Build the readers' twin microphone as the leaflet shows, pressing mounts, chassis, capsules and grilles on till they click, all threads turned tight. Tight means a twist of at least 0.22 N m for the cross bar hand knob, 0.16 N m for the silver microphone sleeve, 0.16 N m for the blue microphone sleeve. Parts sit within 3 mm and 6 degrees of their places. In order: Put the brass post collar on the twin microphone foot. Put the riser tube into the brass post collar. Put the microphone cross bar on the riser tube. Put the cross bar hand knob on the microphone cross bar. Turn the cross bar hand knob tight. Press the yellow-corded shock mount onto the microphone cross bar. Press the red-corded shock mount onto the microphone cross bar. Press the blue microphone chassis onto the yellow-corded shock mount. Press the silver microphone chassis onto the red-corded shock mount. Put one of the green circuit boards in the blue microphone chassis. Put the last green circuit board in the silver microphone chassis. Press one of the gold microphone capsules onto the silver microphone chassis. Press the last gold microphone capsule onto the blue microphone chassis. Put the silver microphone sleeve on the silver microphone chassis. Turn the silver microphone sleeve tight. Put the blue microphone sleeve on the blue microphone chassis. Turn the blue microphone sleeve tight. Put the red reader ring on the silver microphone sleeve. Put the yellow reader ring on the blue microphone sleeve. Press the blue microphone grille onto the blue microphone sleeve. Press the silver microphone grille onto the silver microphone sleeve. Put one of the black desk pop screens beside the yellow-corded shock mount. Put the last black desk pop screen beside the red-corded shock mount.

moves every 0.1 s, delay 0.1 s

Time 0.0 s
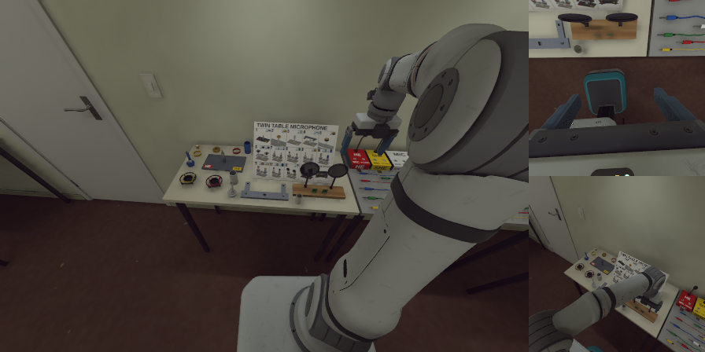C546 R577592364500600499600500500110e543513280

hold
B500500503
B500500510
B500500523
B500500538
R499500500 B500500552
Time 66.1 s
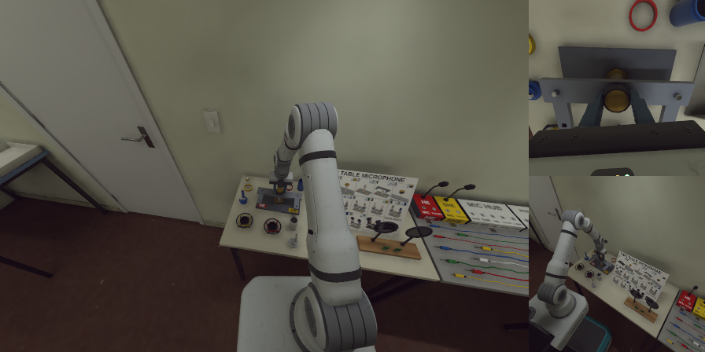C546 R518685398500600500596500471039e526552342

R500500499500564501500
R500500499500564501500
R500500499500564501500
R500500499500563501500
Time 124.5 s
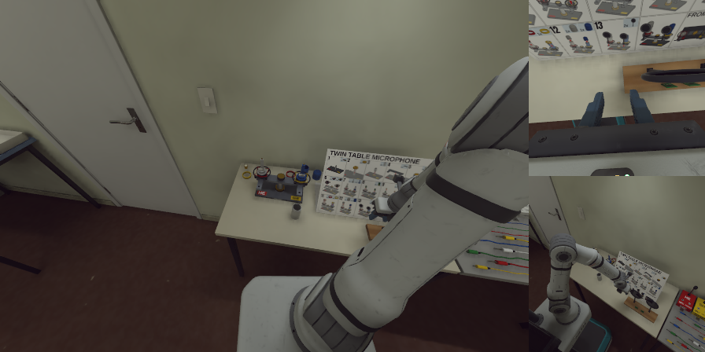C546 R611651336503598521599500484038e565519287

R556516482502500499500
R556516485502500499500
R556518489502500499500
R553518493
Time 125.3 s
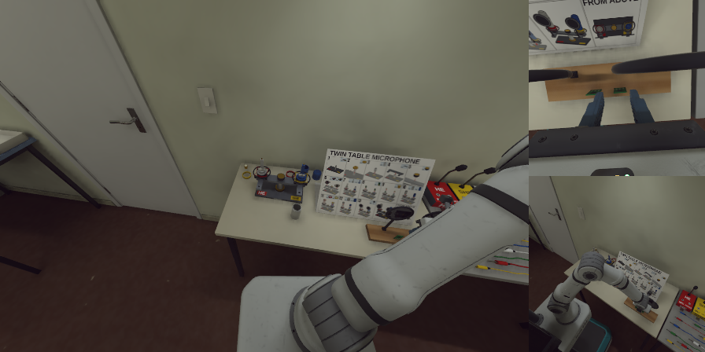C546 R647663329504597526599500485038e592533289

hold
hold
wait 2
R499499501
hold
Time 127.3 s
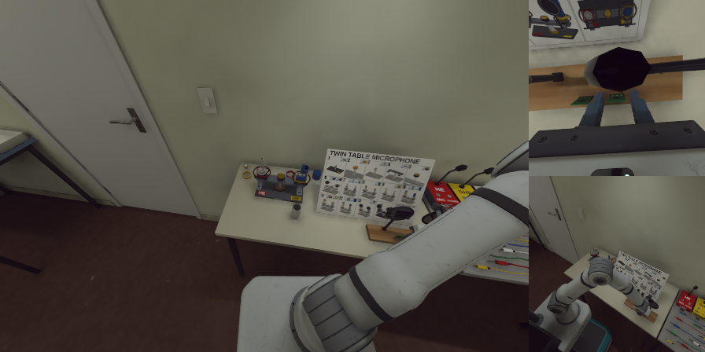C546 R647675329503597526599501485038e599539292

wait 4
R500499500500500500497
R500500500500500500497
R500500500
hold
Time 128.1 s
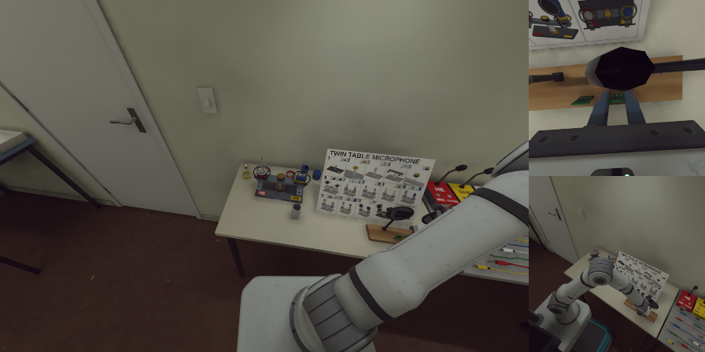C546 R647675329503597526599501485023e599539292

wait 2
R500493500
R499486500
R497478499
R494474499
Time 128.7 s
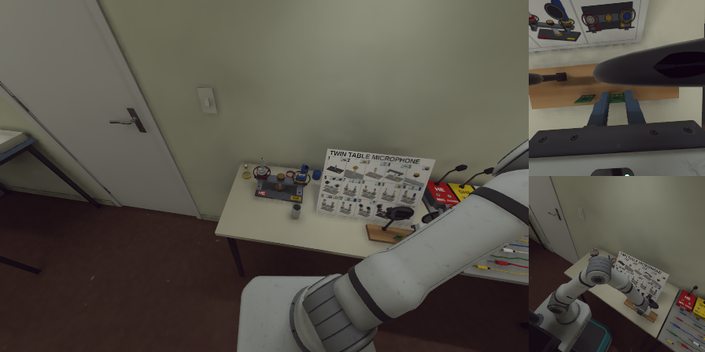C546 R646670329503597526599501485023e596536291

R483467498
R470463498499501500500
R459464501
R453469506
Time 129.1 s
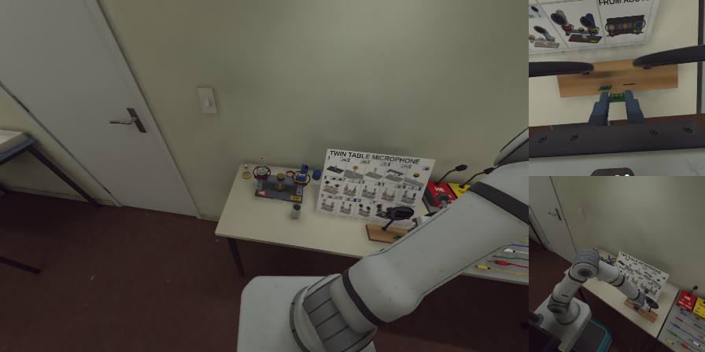C546 R636656329504597525599500484023e582526287

R450476511499500501500
R448480514
R449484519
R450487523
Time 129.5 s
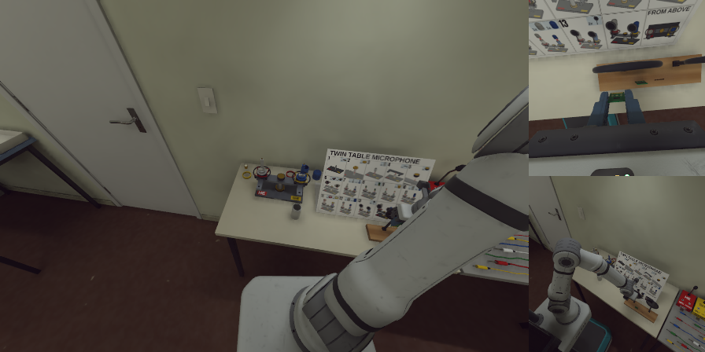C546 R615647334504597524599500483023e565518284

R451490527499500501500
R451492530
R453492533
R454493535500501501500
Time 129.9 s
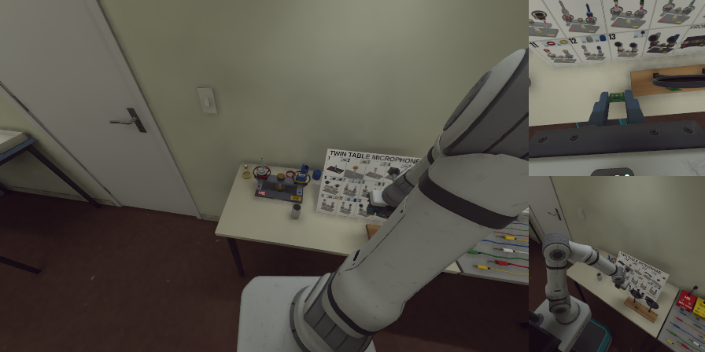C546 R595643346504597523599500483023e554516284

R455494537
R456494538
R457493539
R458493539500500501500
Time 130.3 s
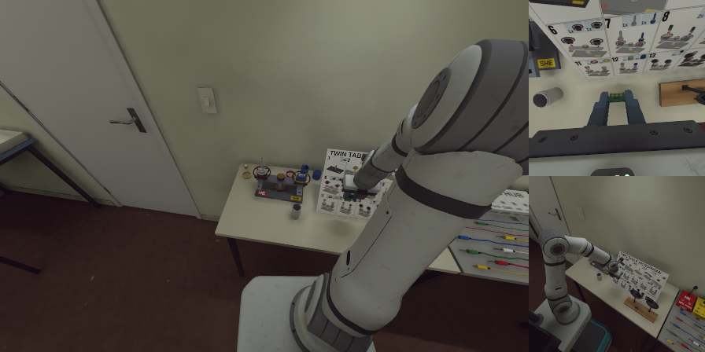C546 R577640360504597522598500482023e548516288

R458493540
R458493540499500501500
R458492540
R458492539
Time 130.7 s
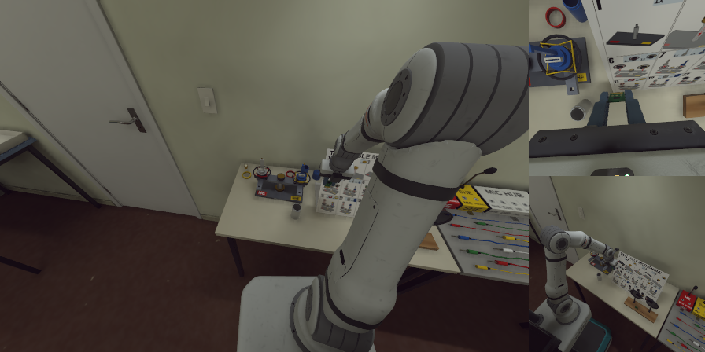C546 R560638376504598521598500482023e543518296

R459493538
R460494536
R467496530
R476498521500500500500
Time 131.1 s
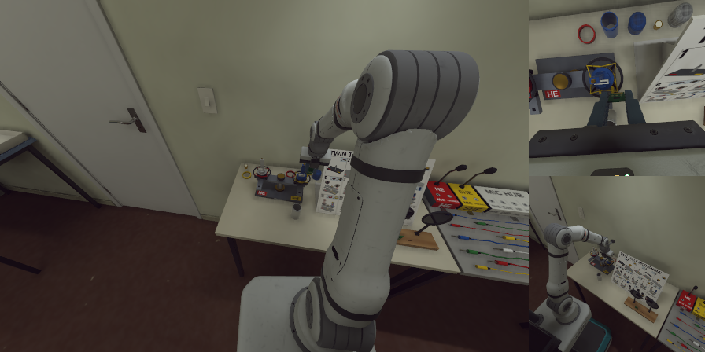C546 R544635390504598521598500482023e538521304

R488499511
hold
hold
hold
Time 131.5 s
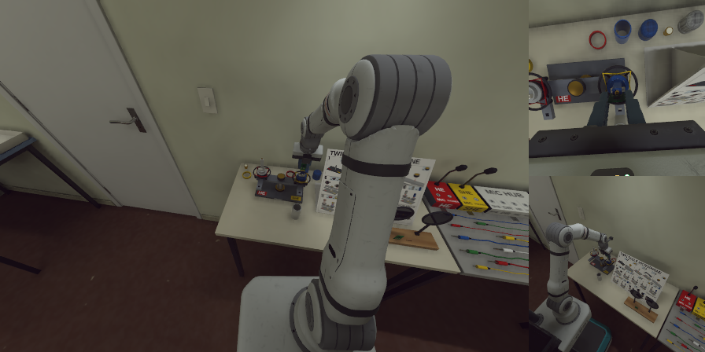C546 R541635393504598520598500482023e537522306

hold
hold
R501500499
hold
hold
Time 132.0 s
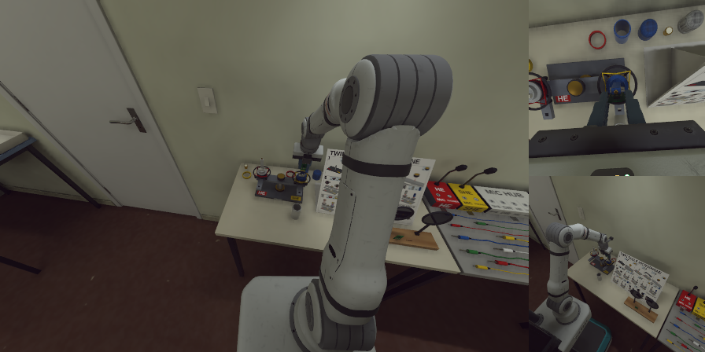C546 R541635393504598521598500482023e537522306

hold
R499505500500501504500
R499510500500501507500
R499512500500501508500
R499511500500500507500
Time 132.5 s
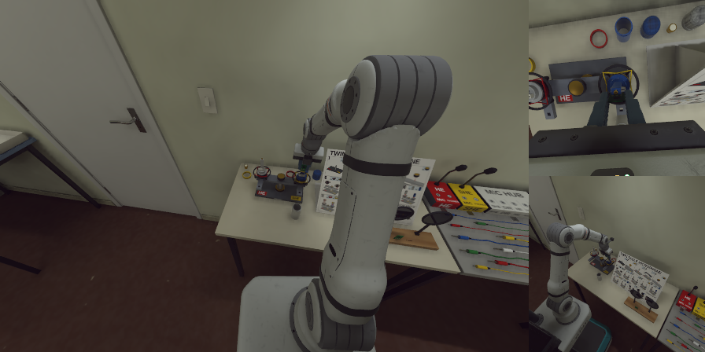C546 R541638393498598520598506481023e539523308

R499509500501500505500
R500507500501499502500
hold
hold
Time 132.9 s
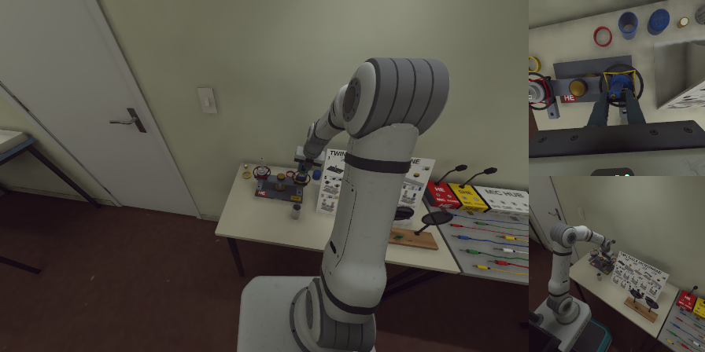C546 R540640393492597522598512482023e540523309

R500502501
R501501502
R502501503
R502501503500500499500
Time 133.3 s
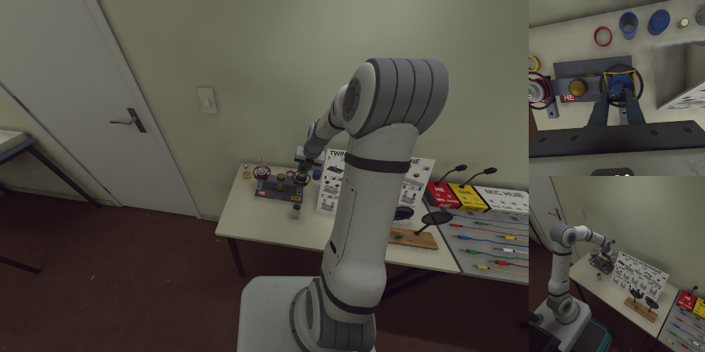C546 R541641393492597521598512482023e540523309

R502501501499500498500
R502500500500500498500
R503500499500500498500
R503500499500500497500
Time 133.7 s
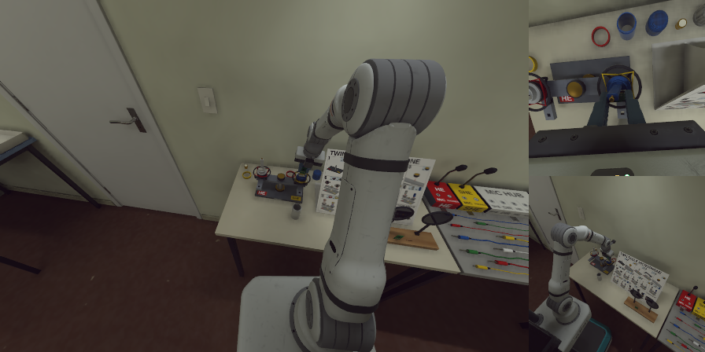C546 R542641393495598520598509482023e540524310

R502501499
R502502499500500498500
R501503499499500497500
R500504500499500495500
